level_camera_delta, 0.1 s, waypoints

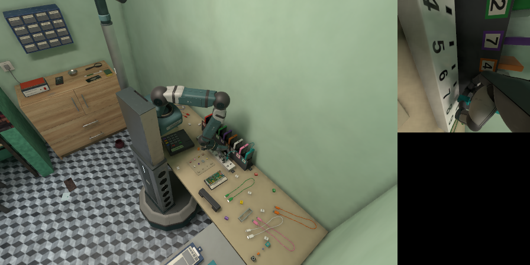R 223 1204 873, 44 65 -61, 80 3 61, 3, tips 16 34 106, 19 60 108, 6 45 63. Base. Camera 1249, 1 73 69, 100 -1 0

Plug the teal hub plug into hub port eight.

R499504500495497495497t504524484i504477484m500500500 B500500500
